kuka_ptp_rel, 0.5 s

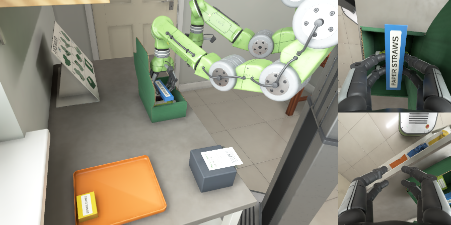R joints 14 -32 86 61 114 155 8, 432 -286 1009, 0 0 -100, -3 100 0, 30, tips 19 -23 147, 18 23 146, -18 23 147, -18 -23 147. L joints -29 15 47 47 124 142 12, 522 -50 976, -2 1 -100, 79 61 -1, 34, tips 19 25 146, 18 -26 146, -18 -26 146, -18 24 146. Torso joints 789. Base. Camera 276 806 1506, 19 -78 -59, -96 -26 3

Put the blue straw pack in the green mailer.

R: PTP_REL {A1 -0.07, A2 -0.13, A3 0.06, A4 0.10, A5 -0.05, A6 0.03, A7 0.04}
R: GRIP(29.9)
L: PTP_REL {A1 -1.19, A2 12.71, A3 -17.58, A4 -4.92, A5 10.85, A6 -16.80, A7 9.63}
L: GRIP(19.5)
